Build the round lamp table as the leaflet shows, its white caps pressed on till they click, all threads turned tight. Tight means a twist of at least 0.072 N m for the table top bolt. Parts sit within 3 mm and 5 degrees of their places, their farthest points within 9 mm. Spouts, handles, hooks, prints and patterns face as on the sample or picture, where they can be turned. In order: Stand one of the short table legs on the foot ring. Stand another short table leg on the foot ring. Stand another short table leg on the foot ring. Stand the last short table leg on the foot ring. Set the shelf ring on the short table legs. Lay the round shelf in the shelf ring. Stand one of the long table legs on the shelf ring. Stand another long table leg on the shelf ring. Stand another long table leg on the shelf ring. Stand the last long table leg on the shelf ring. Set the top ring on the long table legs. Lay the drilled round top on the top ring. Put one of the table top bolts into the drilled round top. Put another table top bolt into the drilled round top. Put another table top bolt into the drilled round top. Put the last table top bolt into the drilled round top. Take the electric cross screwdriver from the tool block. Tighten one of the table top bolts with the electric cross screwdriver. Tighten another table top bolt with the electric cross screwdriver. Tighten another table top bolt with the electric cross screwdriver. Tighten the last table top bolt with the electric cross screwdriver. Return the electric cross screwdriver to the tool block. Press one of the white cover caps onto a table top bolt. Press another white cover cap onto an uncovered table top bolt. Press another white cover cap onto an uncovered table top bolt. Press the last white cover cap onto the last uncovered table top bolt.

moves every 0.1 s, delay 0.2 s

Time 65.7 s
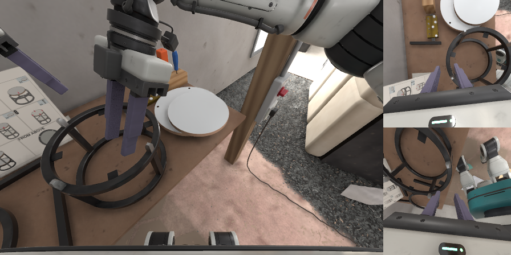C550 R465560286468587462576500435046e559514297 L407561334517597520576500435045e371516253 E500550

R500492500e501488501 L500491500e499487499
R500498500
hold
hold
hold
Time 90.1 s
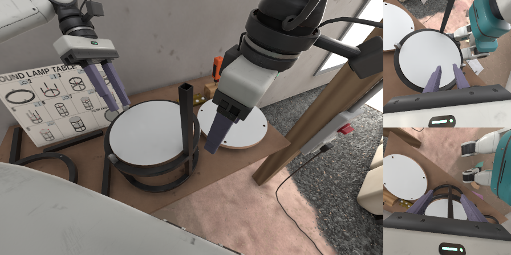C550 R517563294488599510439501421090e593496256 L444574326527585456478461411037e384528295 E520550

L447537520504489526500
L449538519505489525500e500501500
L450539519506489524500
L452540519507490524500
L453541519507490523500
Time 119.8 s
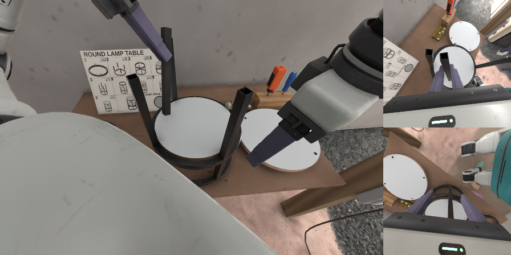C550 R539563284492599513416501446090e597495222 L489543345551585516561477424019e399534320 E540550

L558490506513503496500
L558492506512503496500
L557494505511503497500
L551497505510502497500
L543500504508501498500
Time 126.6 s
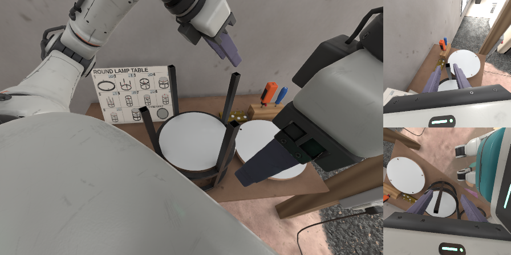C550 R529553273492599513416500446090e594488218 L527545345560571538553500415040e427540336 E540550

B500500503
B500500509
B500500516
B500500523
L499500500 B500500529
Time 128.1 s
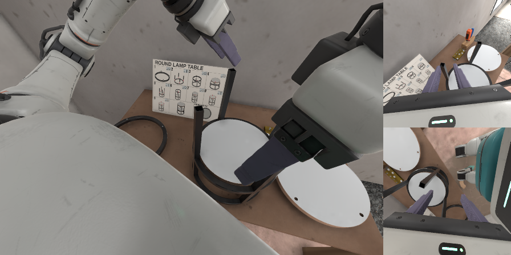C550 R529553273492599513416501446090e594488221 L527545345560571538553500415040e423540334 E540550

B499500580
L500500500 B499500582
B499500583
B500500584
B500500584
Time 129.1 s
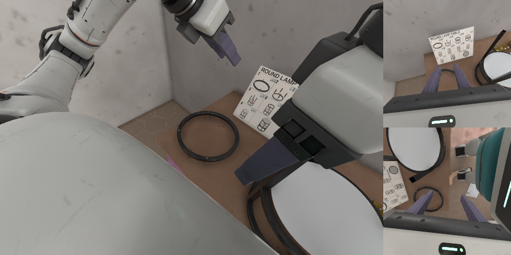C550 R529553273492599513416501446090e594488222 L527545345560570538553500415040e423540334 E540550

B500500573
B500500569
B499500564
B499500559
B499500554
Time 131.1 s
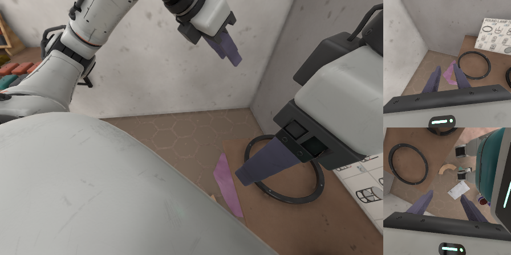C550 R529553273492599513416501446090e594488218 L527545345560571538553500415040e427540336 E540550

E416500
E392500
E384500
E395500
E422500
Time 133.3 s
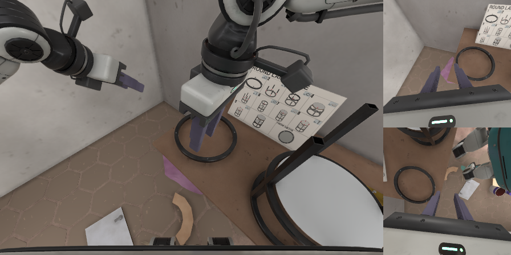C550 R509575299490599504432496427045e590500284 L457573347521576561594501467045e384553274 E500550

R529537530499522499500 L521548522497501501500
R529537530498522498500 L521547522497501501500e523515513
R528537531498522498500 L520547522497501501500
R528538531499522498500 L520547522497501501500
R528538531499522499500 L521547522497501502500
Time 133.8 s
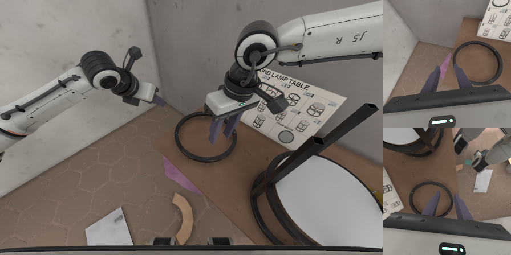C550 R525596315494600502408495461045e596509286 L469599360520581555594500465045e396562281 E500550

R528537531499522499500 L521546523497501502500
R528537531500522498500 L520547522496501501500
R527538530500522498500 L518545521497501500500
R527538530500522498500 L516540518498501500500
R527536530500521498500 L512534514498500501500
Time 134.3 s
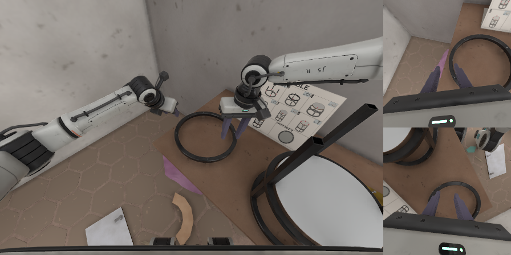C550 R540617332497600501400497502045e596521289 L480625371519585549593500463045e415571287 E500550

R523533525500518498500 L507525509
R518530520500514499500 L503517504500500500500
R510523513501508499500 L501510501
R505517507501504499500 L500505501
R502510502 L500502501
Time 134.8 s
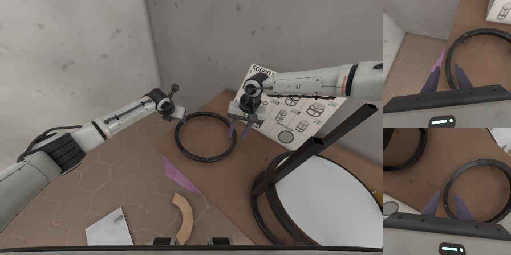C550 R553636345500600500406500535045e592533292 L485640376519587546593500462045e424574288 E500550

R500506500 L500501500
Re498498501 Le500500501
hold
hold
hold
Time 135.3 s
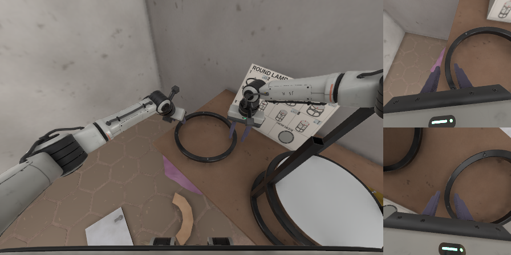C550 R553640346501600501407501537045e591535293 L485641377519587546593500462045e424574288 E500550

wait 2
R500505500 L500504500
R500511500 L500510500
R500518500 L500517500
R499522500500500501500 L500521500
R499522500 L500521501
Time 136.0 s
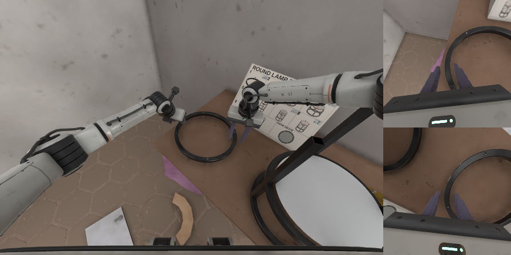C550 R553643346501600501407501537045e590537293 L485644377519587546593500462045e426575287 E500550

R499519500 L500517501e505502499
R500513500 L500512500
R501507500 L500507500
R500503500
L500501500
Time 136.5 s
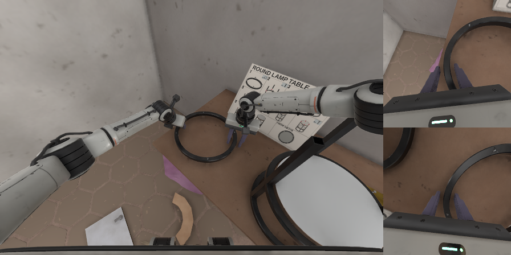C550 R553652346500600500407500537045e588543294 L485653377519587546593500462045e429577287 E500550

hold
R500500500500500500460 L500500500500500500460
R500500500500500500460 L499500500500500500460
R500500500500500500460 L499500500500500500460
R500500500500500500460
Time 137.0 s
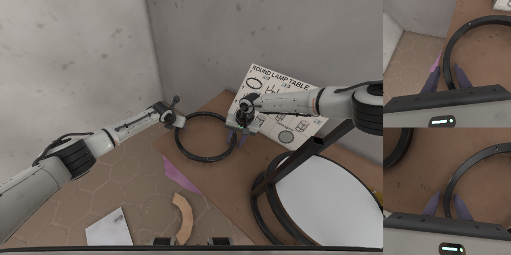C550 R553653346500600501407500537043e588543294 L485653377519586546593500462045e429577287 E500550

R499500500500500500479 L500500500500500500463
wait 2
R499498500 L501499500
R499496500 L501497500
R500491500 L501491500
R500483500 L501484499
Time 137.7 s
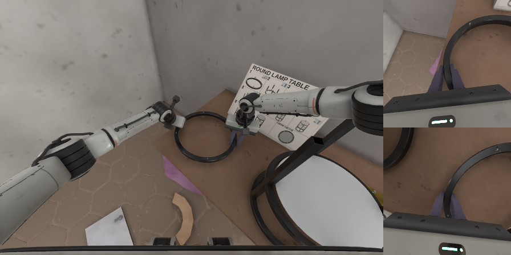C550 R553653346500600501407500537022e588543294 L485653377519587546593500462022e428577287 E500550

R502473500 L502472498
R504463497 L504463494501499500500
R506456494500499500500 L506456490
R508453492500499500500 L507454487500498500500
R510453490500498500500e519470488 L509453484500498500500e489486505
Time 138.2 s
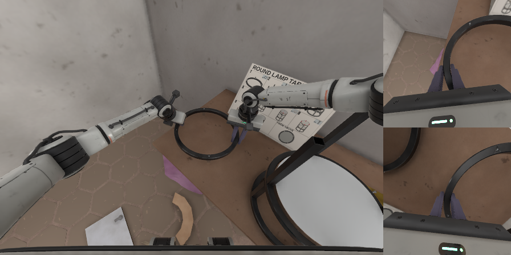C550 R554641345500600500407500536022e594533291 L486641375518587546593500463022e423573287 E500550

R511453490500498500500e518471486 L510453483501498500500e491485505
R512452488500498500500e518473484 L511453483500498499500e495486505
R512452488e517475483 L511453483500499499500e498485506
R512453487500499500500e517478482 L511454482500499500500e499484507
R512453487500498500500e516480481 L511454482501498499500e501484507
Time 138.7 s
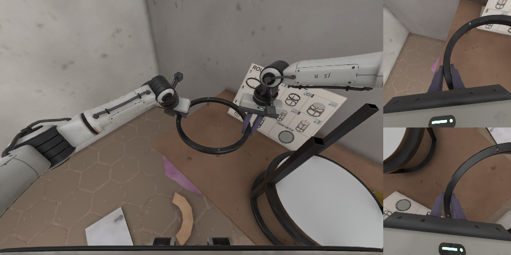C550 R560617339500600500405500532022e604519283 L490617366516587547594500467022e419566290 E500550

R512453487e515481481 L512454482e503485507
R512453487499499500500e514482481 L512454482500499500500e507482509
R513453486499499500500e512484481 L512454481500498500500e508481508
R512453486500499500500e511485481 L512454481e509481508
R512452486500499500500e510486481 L511454482501499499500e510480507
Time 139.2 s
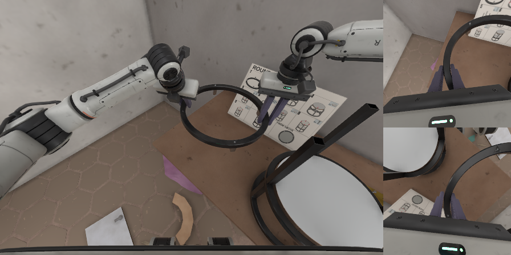C550 R567593332500600500404500529022e613509272 L496593357514587547596500471022e422556295 E500550

R511452487500499500500e508487483 L511454482501499499500e512478507
R511453487500499500500e507487483 L511454482501499499500e512475507
R512454486500499500500e506488483 L511455481501499500500e508464506
R513454484500499500500e506490483 L513455479501499500500e505452504
R515456483499499500500e505491484 L514457478501498499500e504447501
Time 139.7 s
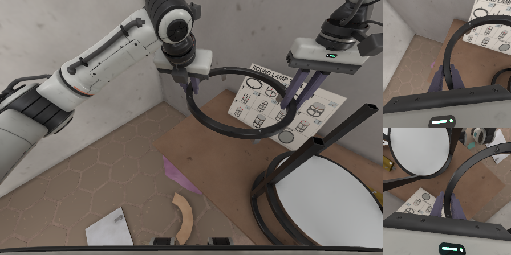C550 R574569325500600501403500526022e618503262 L502569347513587548597500474022e429542298 E500550

R518461482499498500500e507494483 L517463474500498499500e507448497
R521468480500497500500e510498482 L520469472501497499500e510450494
R523477480500497500500e512503481 L521478471501497500500e513457492
R521485481499497500500e511506483 L520486472501497500500e515470493
R516492487499498500500e508506488 L515494479e514485496
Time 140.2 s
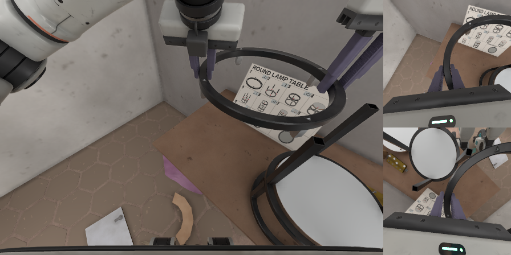C550 R584550315500600501402500520022e623502252 L511550334510587549598500479022e434515297 E500550

R510496492e506504492 L509497487501499500500e509494498
R504498496e503502497 L504498494e505498500
Re500500499 Le501499500
hold
hold
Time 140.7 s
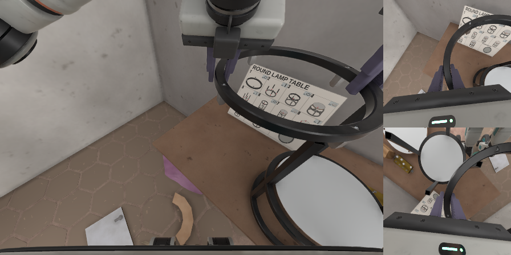C550 R590548310500600501401500517022e626504248 L517549326509587549598500483022e439512296 E500550

L500497499 B500500499
R500497499 B500500492
B499500479
B499500464
R501497498 L502497498 B499500451
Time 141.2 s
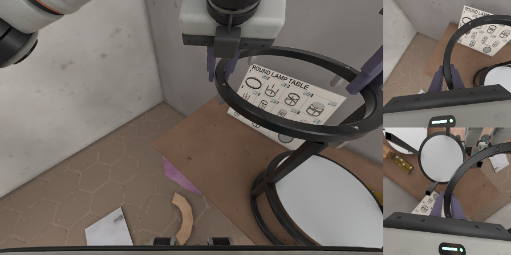C550 R590548310500600501401500517022e627504246 L517548326509587549598500483022e440511296 E500550

B498500441
B498500433
R500497498 B498500429
B498500428
B498500431
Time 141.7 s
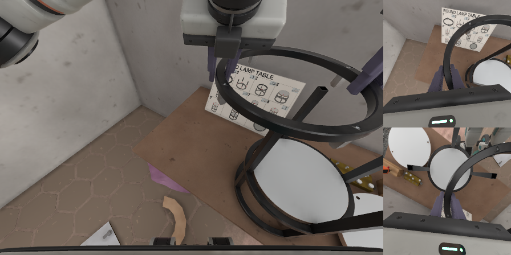C550 R591548310500600501401500517022e627504244 L517548326509587549598500482022e441511297 E500550

B498500437
B498500447
B499500458
R498497500 B499500471
B500500486
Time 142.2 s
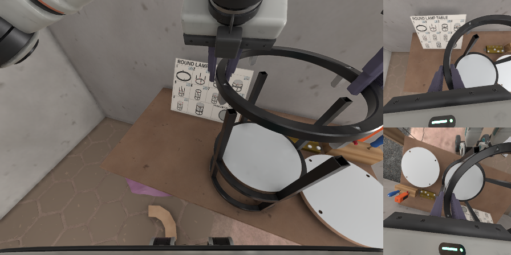C550 R591548310500600501402500517022e627504246 L517548326509587549598500482022e440511297 E500550

R497497500 L498498499
hold
hold
R500497499
hold
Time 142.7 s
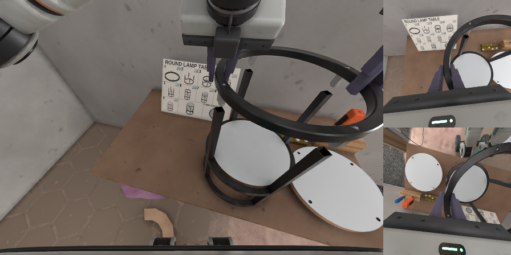C550 R590548310501600501401500517022e626504248 L517549326509587549598500482022e439511296 E500550

hold
R499500499500500500500 L500501499500500500500
R500504499 L500504499
R499507499 L500507500
R499508499500501500500 L500508500500501500500
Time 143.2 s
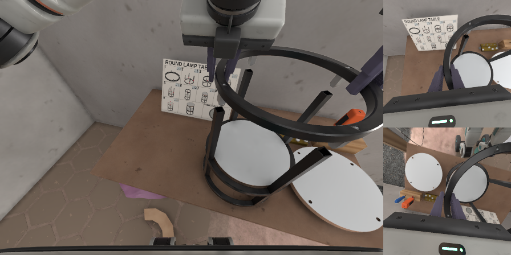C550 R590548310501600501401501517022e626504248 L517549326509587549598500482022e439512296 E500550

R499507498 L499508499
R500506499 L500506499
R500506500 L500506499
R500506500 L500506499
R499508499 L499508498
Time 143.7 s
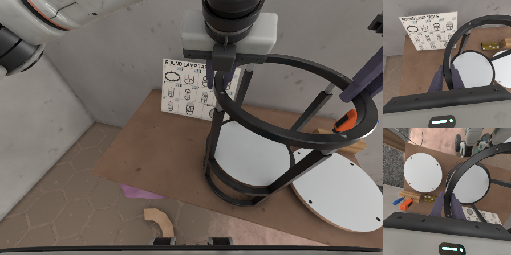C550 R590554310500600501402500518022e627507247 L517554326509587549598500482022e438515297 E500550

R499511499 L499512499
R500515500 L500516500
R501515500 L500516499
R501514500 L501515499
R500513500 L500514499
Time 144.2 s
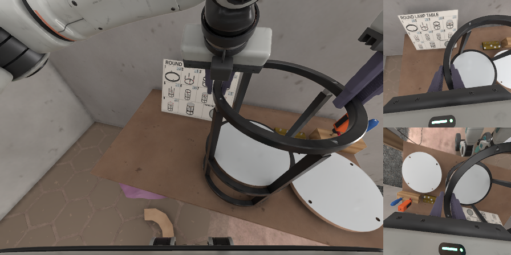C550 R590559310500600501402500518022e629509247 L517559326509587549598500482023e438518298 E500550

R500512500 L500513499
R500514500 L500515500
hold
R500515500 L500516500
hold
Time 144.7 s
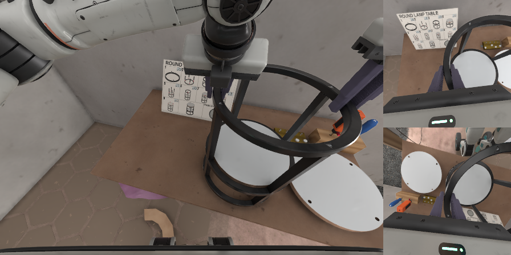C550 R591560311500600501402500518022e629510248 L517561327509586549598500482022e438519299 E500550

hold
R500512500 L500514500
R500510500 L500511500
R500506500 L500507500
R500501500 L500503500
R500499500 L500501500
R500499500499500500524 L500501500499500500523
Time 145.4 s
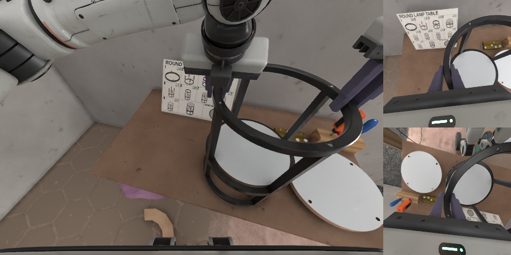C550 R590560310500600502402500518022e629510247 L517561326510586549598499482022e437519298 E500550

hold
hold
hold
hold
hold
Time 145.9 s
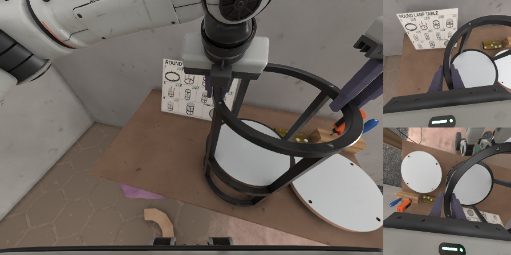C550 R590560310500600502402500518045e629510247 L517561326510587549598499482042e437519298 E500550

R500500499 L500499500
R500497499 L500496499
R500491500 L500492498
R500483500e496490500 L499485497
R501477499500500500540 L498478496
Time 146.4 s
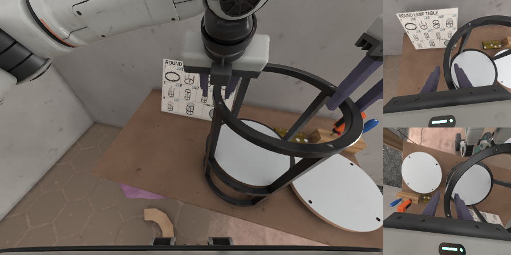C550 R590558310500600501402500518046e628509247 L517559326510587548598499482045e437518298 E500550

R506474498502501501540 L495473495e498479494
R514476497505501502540 L491473496500500501500e491472491
R527485493509503504540 L479479498e480479491
R537497490513505505540 L467487499e469491493
R541511489516507505540 L456496499500499501500e457493490
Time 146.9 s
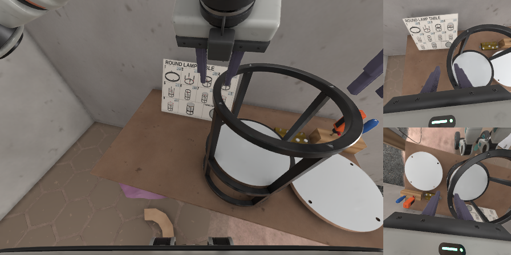C550 R597546308497600509402495520061e631509242 L512546324509587549598500482045e433508294 E500550

R540523488517509504526 L448502499e450497487
R533535488518511503500 L444505499e448506485
R526542489517513502500e499571452 L443507499500500502500e449511483
R519548489516514501500e488564450 L443507499500499502500
R514552488514515500500e479561447 L443506499
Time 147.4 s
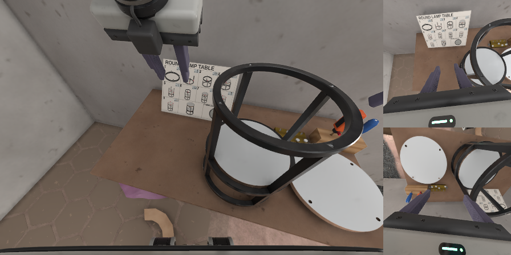C550 R616560302494591541408479533108e637544217 L484547323508587549598501482045e407509287 E500550

R509553489514514501500e469558448 L443505499499499502500
R507554488512513502500e459555448 L443506499
R507552486511512502500e454541447 L444506499500499502500
R506548486510511503500e456518444 L444505500
R506542485508510503500e463500449 L443505500500499502500
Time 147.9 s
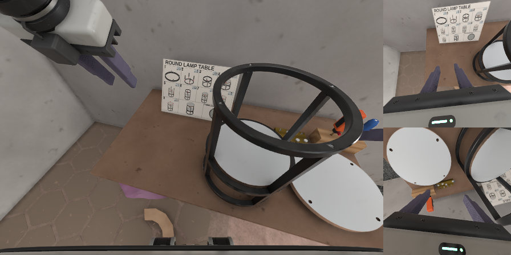C550 R621588296506578563419467549108e619574189 L453550323505587549599503483045e382518271 E500550

R506536486507508503500e471487456 L443505499
R505532486507506504500e484464459 L445506499500499502500
R505530484507506506500e495447465 L446505499
R505529480508506508500e499441473 L446505500500499501500
R505529477510506509500e502442483 L445505499500498502500
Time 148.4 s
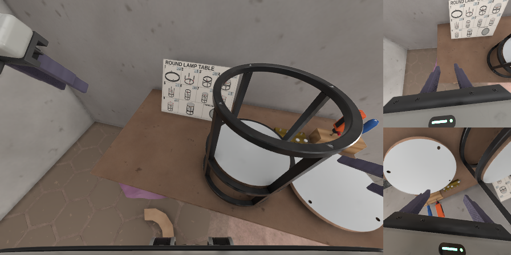C550 R624609288510569572430454554108e606561165 L423553323503587550599506484045e367527248 E500550

R505525475511505510500e511440497 L450505499
R506521475510505510500e527435518 L457504500
R508517474510505510500e536439535 L468503500
R507515472510504512500e531461537 L478502500500499501500
R505512472511503513500 L489501500
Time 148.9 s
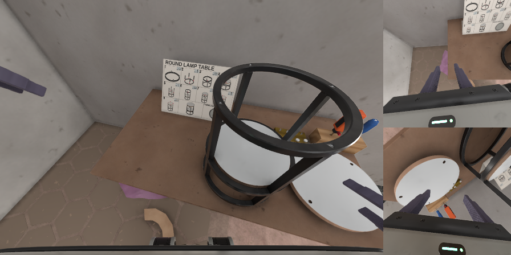C550 R627622274507556583446433550108e616528168 L398555323501587550599507486045e363532232 E500550

R505510473511503512500e518499524 L496500500
R503504481508501510500e527494544
R503501490505500507500e535492570
R502505493503502504500e530504572
R502507493503504503500e518514550
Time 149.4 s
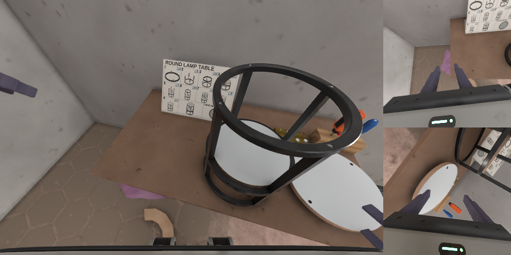C550 R629626262499543590463416539108e631522192 L395555323500587550599508486045e363532231 E500550

R503504493504503503500e509517529
R505504489507504506500e510529539
R507507484510506510500e508548550
R508509482511508512500e501560545
R507510482512509512500e493563529
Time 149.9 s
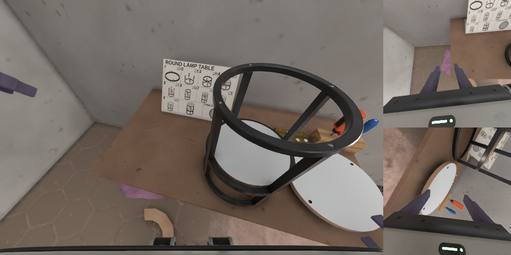C550 R632629255501533594475409532108e638537217 L395555323500587550599508486045e363532231 E500550

R507508485512509511500e490551511
R506507488510508509500e491537496
R505508492508506507500e493524488
R505510495506505505500e494518485
R505512499504504504500e495513487
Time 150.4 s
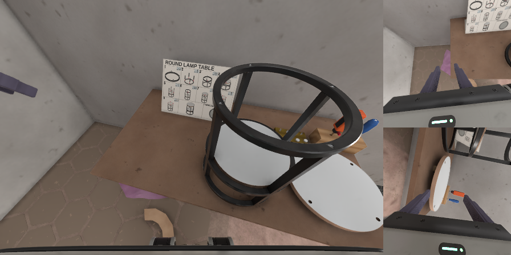C550 R635634248509515598497401515108e634560222 L395555323500587550599508486045e363532231 E500550

R503514504e496511491
R502513508501501501500e497507495
R502509510500501500500
R501506508
R500503505
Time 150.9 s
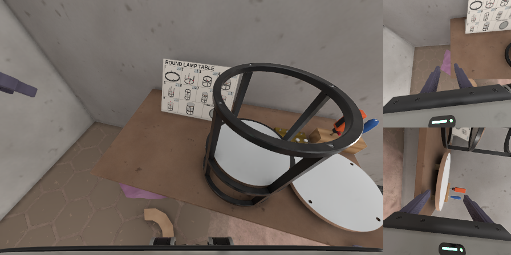C550 R636640250513511599501401511108e631566217 L395555323500587550599508486045e362532231 E500550

R500501502
R500500501
hold
hold
R501500505
R501500511
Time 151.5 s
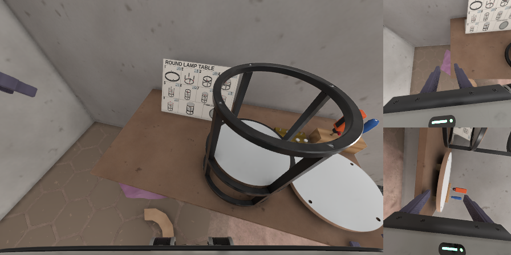C550 R637641251513511598501401511108e632566218 L395555323500587550599508486045e363532231 E500550

R501500519
R502499524
R502499527
R502500526
R502500521
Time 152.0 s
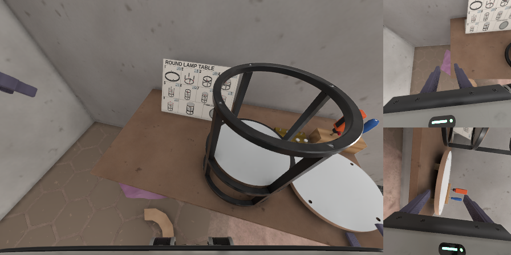C550 R637641260513511598501401511108e633562220 L395555323500587550599508486045e363532231 E500550

R502500517
R502500511
R501500507
hold
hold
